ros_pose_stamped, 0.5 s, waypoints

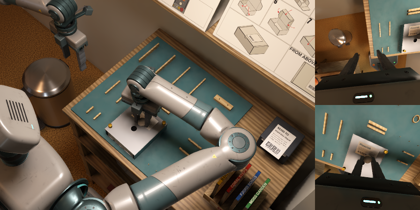R 464 -49 79, 1 0 -100, 25 -97 0, 30. L 437 251 185, 0 0 -100, 0 -100 0, 72. Base. Camera -27 -510 1331, 40 32 -86, 67 -74 3
right_pose: {position: {x: 0.4638, y: -0.0488, z: 0.0791}, orientation: {x: 0.992, y: 0.125, z: 0.005, w: 0.001}}
right_gripper: {position: 0.0299}
left_pose: {position: {x: 0.4367, y: 0.2506, z: 0.1855}, orientation: {x: 1.000, y: 0.001, z: -0.002, w: 0.001}}
left_gripper: {position: 0.0718}
base: {forward: 0.0000, left: 0.0000, turn_left: 0.000}

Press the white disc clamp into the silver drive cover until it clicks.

right_pose: {position: {x: 0.4304, y: -0.0385, z: 0.0731}, orientation: {x: 0.992, y: 0.125, z: -0.001, w: 0.000}}
right_gripper: {position: 0.0003}
left_pose: {position: {x: 0.4368, y: 0.2504, z: 0.1852}, orientation: {x: 1.000, y: 0.001, z: -0.002, w: 0.001}}
base: {forward: 0.0000, left: 0.0002, turn_left: 0.001}
